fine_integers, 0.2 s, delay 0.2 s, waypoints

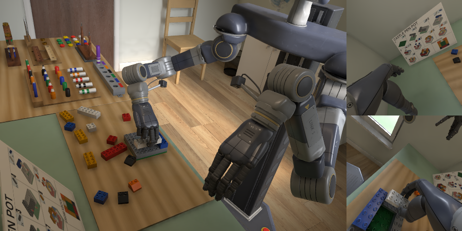R 451 -195 86, 0 0 -100, 22 98 0, 26, tips 15 25 124, 24 66 125, 6 67 125, -10 41 57, -22 41 51. L 547 186 288, 0 0 -100, -100 0 0, 96, tips 15 12 123, 21 -106 124, 4 -106 125, -13 -107 122, -28 -104 102. Base. Camera 962 393 718, -61 -57 -55, -74 66 12
45059,-19522,8558,3458,31187,68,2639,1515,2518,12409,2397,6639,12531,640,6676,12493,-993,4142,5691,-2164,4092,5134,54685,18645,28785,22208,-22209,-33,9600,1503,1198,12309,2111,-10566,12424,401,-10620,12530,-1256,-10691,12154,-2816,-10436,10222,0,0,0

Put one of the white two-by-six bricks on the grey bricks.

44926,-19875,8402,3390,31253,-3,1081,1822,5042,11597,2250,5352,12147,540,5576,12093,-1031,4371,5560,-2177,4221,5106,54697,18720,28751,22211,-22211,-20,9600,1501,1198,12309,2112,-10566,12424,401,-10620,12530,-1257,-10691,12154,-2817,-10436,10223,-17,-36,-1
